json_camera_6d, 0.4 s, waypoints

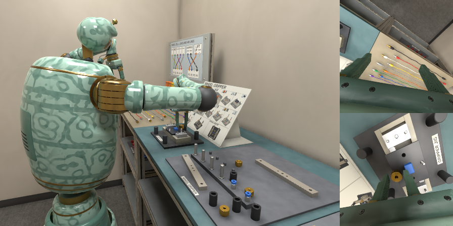R 60 58 1090, 0 97 23, -99 4 -16, 32. L -305 -191 1260, 16 92 36, -65 -18 74, 110. Base. Camera 388, 0 -97 -24
{"right": {"position": [0.060, 0.058, 1.090], "rotation": [0.167, 0.226, -0.960, -0.986, 0.040, -0.162], "gripper": 0.032}, "left": {"position": [-0.305, -0.191, 1.260], "rotation": [-0.741, 0.350, -0.573, -0.654, -0.178, 0.736], "gripper": 0.110}, "base": [0.000, 0.000, 0.000]}

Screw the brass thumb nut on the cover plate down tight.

{"right": {"position": [0.060, 0.060, 1.090], "rotation": [0.613, 0.188, -0.768, -0.790, 0.145, -0.595], "gripper": 0.032}, "left": {"position": [-0.305, -0.190, 1.259], "rotation": [-0.740, 0.345, -0.577, -0.655, -0.175, 0.735], "gripper": 0.110}, "base": [0.000, 0.000, 0.001]}
